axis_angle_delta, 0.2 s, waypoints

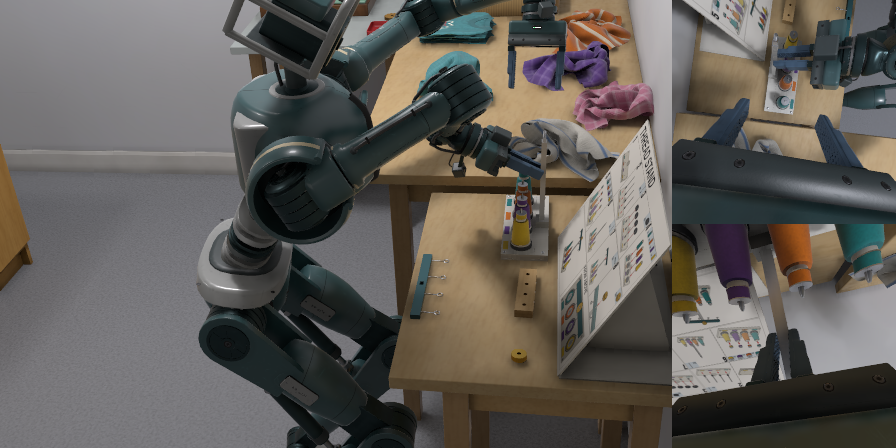R 469 91 137, 88 -11 -46, 12 99 -1, 13. L 475 210 271, -9 -46 -88, -98 19 0, 80. Base. Camera 290 -1539 1021, -12 85 -52, 99 8 -9

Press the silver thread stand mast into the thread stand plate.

right position: 0.0 0.0 -0.3; rotation: -0.36 -0.93 -0.12 0.1; gripper: 0.0
base: 0.0 0.0 0.0
